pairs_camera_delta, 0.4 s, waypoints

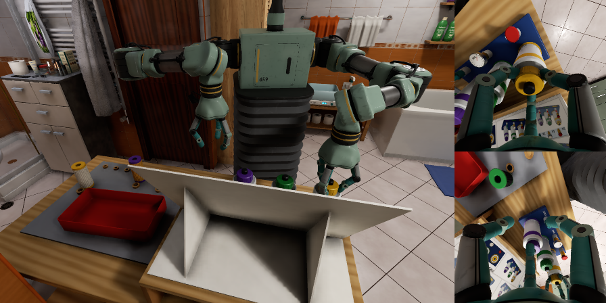R -41 -32 717, 2 83 56, 96 -17 22, 61, tips 0 -39 146, 33 19 147, -33 19 147. L 281 95 636, 2 83 55, 96 14 -25, 38, tips 0 25 145, 24 -13 146, -25 -12 146. Base. Camera 626, -2 -83 -55

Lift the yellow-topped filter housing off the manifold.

R: position x=+0 y=+0 z=+0 rotation rx=+0.0 ry=+0.1 rz=-0.1 grip=+1 thumb thumb_x=+0 thumb_y=+0 thumb_z=+0 index index_x=+1 index_y=+0 index_z=+0 middle middle_x=+0 middle_y=+0 middle_z=+0 | L: position x=-3 y=-4 z=+0 rotation rx=-0.8 ry=-42.1 rz=-27.9 grip=-15 thumb thumb_x=+0 thumb_y=-34 thumb_z=-20 index index_x=-43 index_y=+23 index_z=-34 middle middle_x=+43 middle_y=+20 middle_z=-32 | base forward=+0 left=+0 turn_left=+0.0
